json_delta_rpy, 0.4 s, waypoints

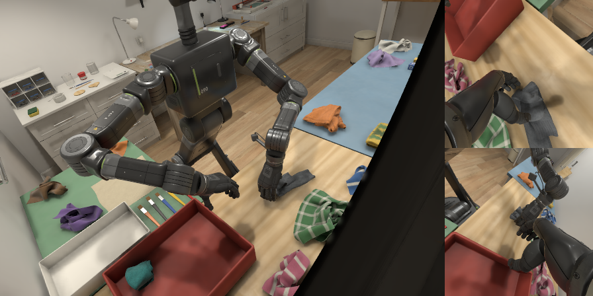R 388 -296 980, 1 0 -100, 0 100 0, 60, tips 15 9 124, 21 84 125, 4 84 125, -13 85 122, -28 87 109. L 410 -63 848, 2 39 -92, 3 92 39, 71, tips 15 -4 125, 21 -90 126, 4 -90 126, -13 -90 122, -28 -92 108. Base. Camera 843 -561 1619, -63 44 -64, 68 72 -17

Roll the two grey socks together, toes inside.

{"right": {"position": {"x": 0.0, "y": -0.3, "z": -0.1}, "thumb": {"thumb_x": 0.1, "thumb_y": 0.0, "thumb_z": 0.0}, "index": {"index_x": -0.4, "index_y": 1.0, "index_z": -0.1}, "middle": {"middle_x": 0.0, "middle_y": 0.2, "middle_z": 0.0}, "ring": {"ring_x": 0.0, "ring_y": 0.2, "ring_z": 0.0}, "little": {"little_x": 0.2, "little_y": -0.3, "little_z": -0.2}}, "left": {"position": {"x": -0.1, "y": 8.1, "z": -1.7}, "rotation": {"roll": -2.3, "pitch": 0.1, "yaw": 0.0}, "grip": 0.88, "thumb": {"thumb_x": 0.0, "thumb_y": 7.8, "thumb_z": 0.0}, "index": {"index_x": 0.0, "index_y": -7.7, "index_z": 0.1}, "middle": {"middle_x": 0.0, "middle_y": -7.7, "middle_z": 0.0}, "ring": {"ring_x": 0.0, "ring_y": -7.7, "ring_z": 0.1}, "little": {"little_x": 0.0, "little_y": -6.6, "little_z": -2.7}}, "base": {"forward": -0.1, "left": 0.0, "turn_left": 0.0}}
